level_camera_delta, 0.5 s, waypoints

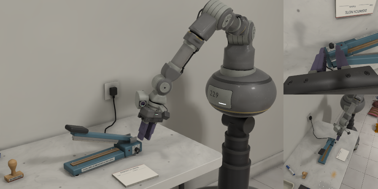R 8 615 1407, -31 95 -4, -74 -26 -62, 27. Camera 706, 0 30 95, 100 0 0

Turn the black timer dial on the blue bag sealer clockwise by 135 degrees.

R479550495524501467500
